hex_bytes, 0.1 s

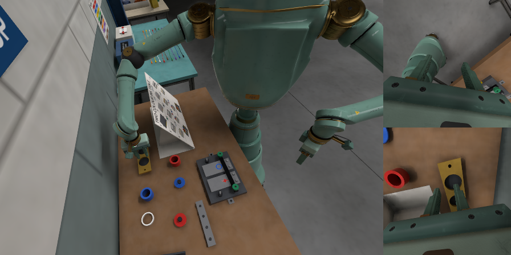R -303 705 451, 0 100 0, -96 0 -28, 29. L 393 664 383, 0 100 1, -72 0 -69, 66. Base. Camera 806, -7 76 65, 100 10 0

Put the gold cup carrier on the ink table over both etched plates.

717832830800800800BD3800800800800800800672800800800
